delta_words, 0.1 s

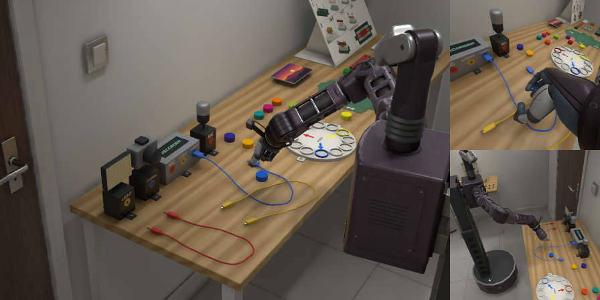R 89 1015 1591, -48 87 -6, 21 18 96, 16, tips 14 19 90, 14 59 92, 6 37 62, -8 33 55, -18 33 50. Base. Camera 1128, 1 52 85, 100 -2 0

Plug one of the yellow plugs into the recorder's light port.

R left 3 down 10 near 8 tipaway 1 ccw 11t500500500i500500500m500500501r500500500l500500500 B500500500
